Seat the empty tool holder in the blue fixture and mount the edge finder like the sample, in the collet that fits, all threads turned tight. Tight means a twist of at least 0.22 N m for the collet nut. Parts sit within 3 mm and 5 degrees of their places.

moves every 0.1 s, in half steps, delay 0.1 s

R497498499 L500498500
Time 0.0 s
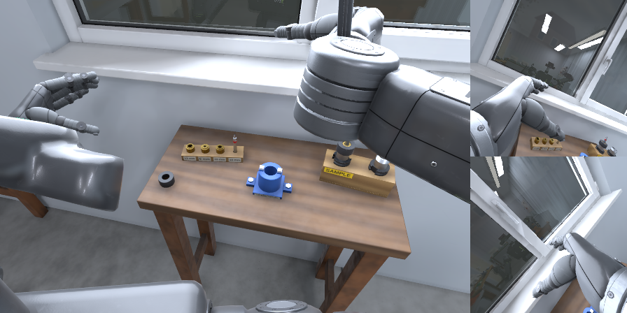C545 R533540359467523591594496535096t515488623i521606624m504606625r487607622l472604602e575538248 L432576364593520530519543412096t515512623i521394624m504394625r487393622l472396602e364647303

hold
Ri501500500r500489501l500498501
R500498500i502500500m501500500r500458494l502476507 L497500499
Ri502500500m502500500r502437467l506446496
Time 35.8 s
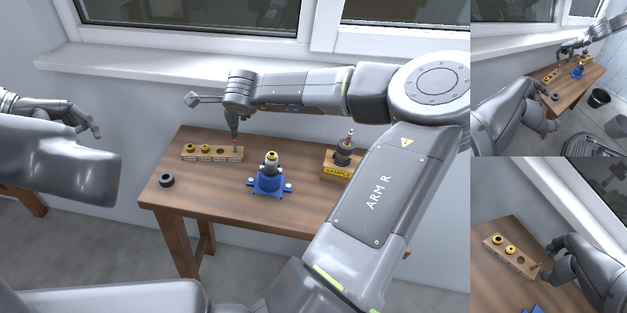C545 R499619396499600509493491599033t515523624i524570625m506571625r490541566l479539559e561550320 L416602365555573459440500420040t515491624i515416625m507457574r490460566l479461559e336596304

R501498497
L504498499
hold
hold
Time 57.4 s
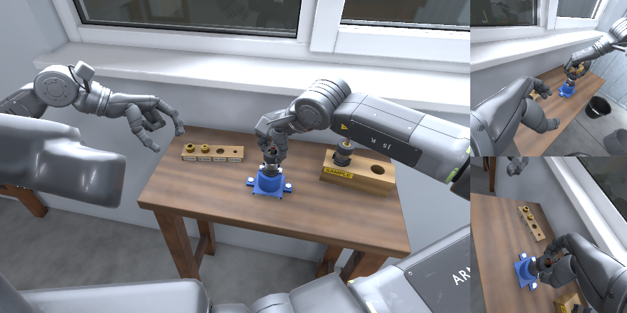C545 R522616370500600500462500593036t515520624i524570625m506571625r490540561l479539555e587564293 L463601367555573459440500420052t515487624i524420625m507420625r490459566l478461560e358592327

R497498497499590498500m500495499r500501498l500501498
R497498497500600500500t502509499i499495499r500501498l500501498
R499496496500606500500t502511498i499494499m500494498e429424560
R499498496499608498500r499501498l500501499
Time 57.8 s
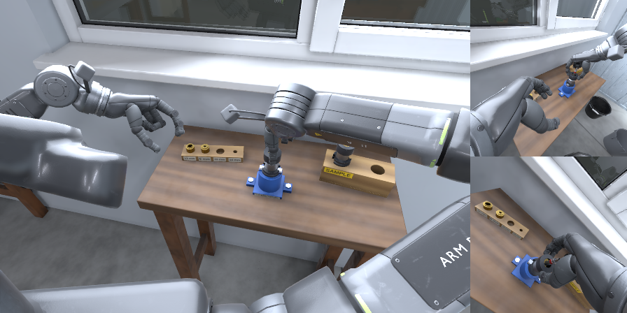C545 R522616370499600500526500597036t514520624i524570625m507571625r491541558l479540552e577551301 L463601367555573459440500420052t515487624i524420625m507420625r490459566l478461560e358592327

R497498497499610498500m499493498l500501499e409444575
R497498497499608498500r499501499e420476575
R497498497500610500500r500502499
R499498496498608501500e430494562
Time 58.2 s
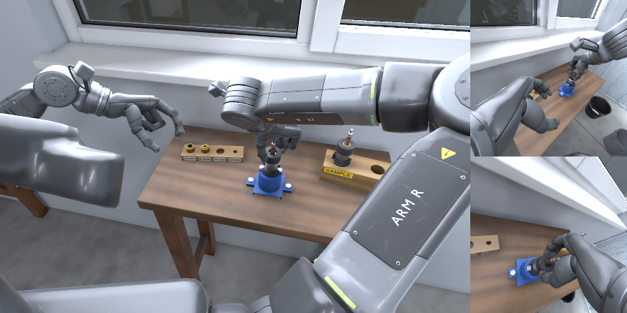C545 R522616370500600500586500551035t515521624i524570625m506571625r490541556l478541551e560544315 L463601367555573459440500420052t515487624i524420625m507420625r490459566l478461560e358592327

R497496497498602501500t501507499i499496499m500496499r500501500e443506555
R496496495498580501500t500502500i500499500m500499500r500499500e467524545
R497498497500552500500t500499500i500501500m500501500e487530532
R499498496500504500500t500499500i500501500m500502500
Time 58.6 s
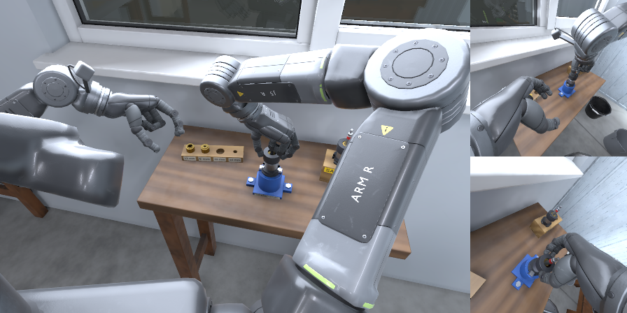C545 R522616370500600500599500489037t515520624i524571626m506572626r490542556l478542551e553547324 L463601367555573459440500420052t515487624i524420625m507420625r490459566l478461560e358592327

R499498496500460500500t500498500i500502500m500502500
R499496496500422500500t500497500i500502500m500502500e541502471
R499498498500402500500t500495500i500507500m500505500r500499502l500499501
R499498498500394500500t500497500i499506500r500499504l501497503
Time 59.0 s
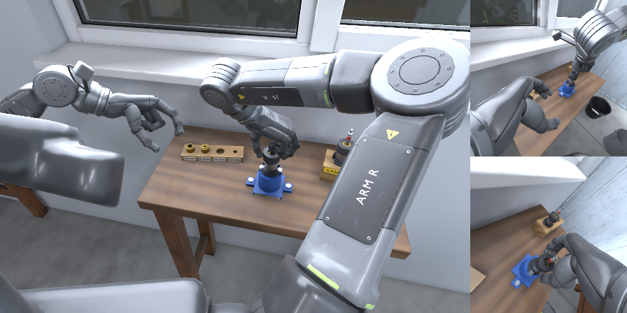C545 R522616370500600500597500523042t515517624i524574626m506574626r490542556l478541551e560548319 L463601367555573459440500420052t515487624i524420625m507420625r490459566l478461560e358591326

R499498498500394500500i499504500l501498505e580532442
R499498498500392500500r500499506l500499503 L499498498
R501498497500392500500i500499500l500500502
R499498498500394500500r500500504l500500502
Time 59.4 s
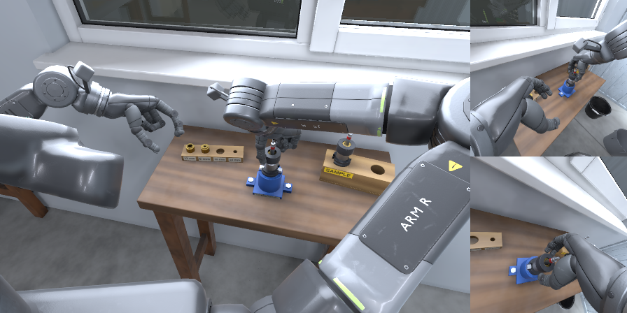C545 R522616370500600499554500584049t515515624i524579626m506578626r490540562l478539556e577556306 L463601367555573459440500420052t515487624i524420625m507420625r490459566l478461560e358592327

R499498498501394502500r500500502e566570433
R499498498501400502500r500500502l501500502
R499498498501406502500t500502500i500497500m500497500l501500503
R499496498502420499500t500505500i500494500m500494500
